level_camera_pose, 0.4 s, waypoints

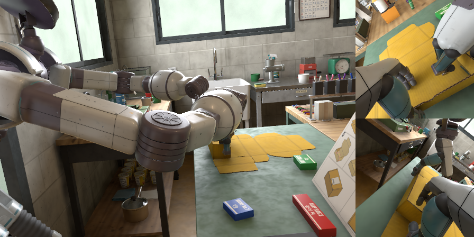R 147 430 1190, 0 100 1, -3 -1 100, 28, tips 24 25 133, 25 92 135, 8 54 94. L 129 428 1341, -23 97 -2, -97 -23 -3, 65, tips 21 -16 153, 30 -102 154, 6 -101 154. Base. Camera 1280, -2 23 97, 100 9 0
R537608548500600501497499600028t500500500i500500500m500500500 L532607585477597498403477497065t500500500i500500500m500500500 B500500500

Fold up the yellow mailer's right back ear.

R538603547500600501497499600028m500500499 L531612586471596499404471497066t500499500i500499501m500499500
